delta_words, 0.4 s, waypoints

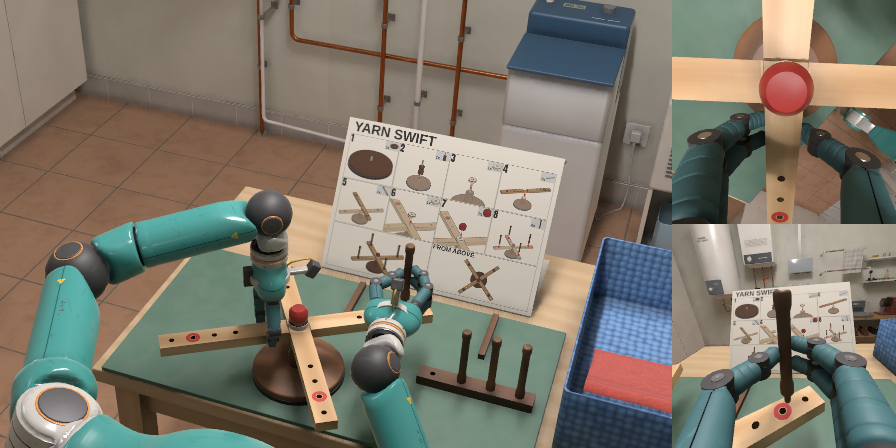R 138 1028 1337, 25 1 97, 97 2 -25, 6, tips 0 -11 144, 12 12 146, -12 12 146. L -86 1111 1295, -1 100 0, 20 0 -98, 27, tips 0 22 145, 12 -23 146, -12 -23 146. Base. Camera 1225, 1 57 82, 100 -2 0

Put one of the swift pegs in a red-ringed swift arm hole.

R left 5 up 1 away 5 tipaway 0 close 6t500530481i500475487m500476487 L right 0 tipaway 0 close 15t500468483i500528488m500528488 B501500500
